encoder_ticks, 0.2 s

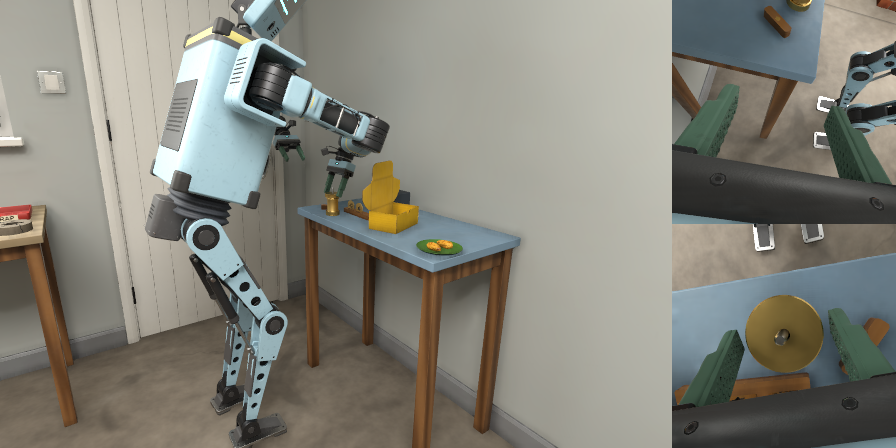R joints 87 10 -87 80 89 -94 -112, 399 -2 837, -38 -2 -93, -6 100 0, 69. L joints 49 75 -40 102 125 -69 -81, 411 325 935, 0 -77 -64, -100 -1 1, 70. Torso joints 457. Base. Camera -424 -1254 1140, 53 80 -28, 83 -55 0
3043,2156,1053,2964,3057,984,768,69,2608,2901,1592,3208,3466,1264,1131,70,457,0,0,2048

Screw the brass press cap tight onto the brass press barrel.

3046,2157,1049,2973,3047,986,767,69,2608,2901,1592,3208,3466,1264,1131,70,457,0,0,2048
